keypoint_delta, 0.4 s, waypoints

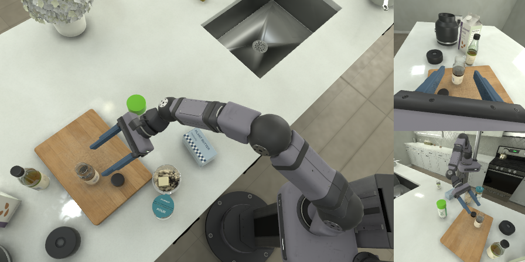R -204 858 232, -76 50 -42, -48 2 88, 84. Camera 1024, 10 93 36, 99 -11 0

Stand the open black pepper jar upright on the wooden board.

R502487501501500499500501499
